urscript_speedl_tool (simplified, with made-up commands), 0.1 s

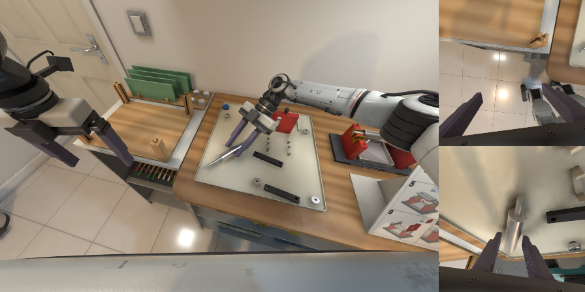R 53 461 337, -54 75 -37, 58 1 -82, 44. L -295 322 201, 0 100 0, 100 0 2, 128. Base. Camera 491, 0 80 61, 100 0 0

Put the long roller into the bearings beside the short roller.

right: speedl(in_tool([0.000, 0.000, 0.000, 0.00, 0.00, 0.00]), a=5)
right: rq_move(247)
left: speedl(in_tool([0.000, 0.000, 0.000, 0.00, 0.00, 0.00]), a=5)
left: rq_move(0)
set_base([0.000, 0.000, 0.00])
